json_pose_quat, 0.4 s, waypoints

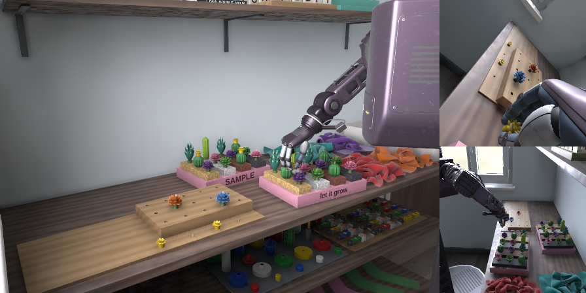R 266 -327 904, 10 -5 -99, 79 61 5, 8, tips 12 30 104, 20 50 104, 6 52 105, -8 35 49, -18 35 45. Base. Camera 198 674 1227, 26 -93 -26, -96 -27 -2
{"arm": {"position": [0.266, -0.327, 0.904], "rotation": [0.057, 0.441, 0.896, 0.001], "gripper": 0.008, "thumb": [0.012, 0.030, 0.104], "index": [0.020, 0.050, 0.104], "middle": [0.006, 0.052, 0.105], "ring": [-0.008, 0.035, 0.049], "little": [-0.018, 0.035, 0.045]}, "base": [0.000, 0.000, 0.000]}

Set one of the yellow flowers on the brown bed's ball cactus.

{"arm": {"position": [0.248, -0.351, 0.909], "rotation": [0.056, 0.447, 0.893, 0.000], "gripper": 0.000, "thumb": [0.012, 0.032, 0.103], "index": [0.020, 0.050, 0.105], "middle": [0.006, 0.048, 0.103], "ring": [-0.008, 0.035, 0.050], "little": [-0.017, 0.034, 0.046]}}
